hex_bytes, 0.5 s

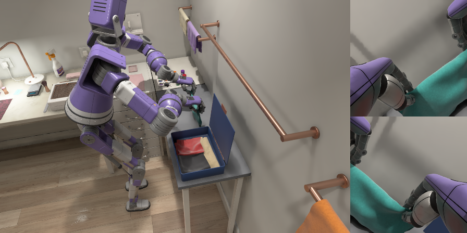R 75 913 1102, 30 95 10, 90 -32 30, 0, tips 15 38 124, 21 53 126, 4 53 126, -12 55 121. L 47 913 1269, 31 95 0, -95 31 -1, 0, tips 15 -40 124, 21 -54 125, 4 -51 125, -13 -47 122. Base. Camera 1757, -4 65 76, 100 6 0

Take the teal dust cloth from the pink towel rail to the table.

83865B86771B805800FEB8008008008008008008008008008008008008319A58678F3801803FFF800800800800800800800800800800800800800800800
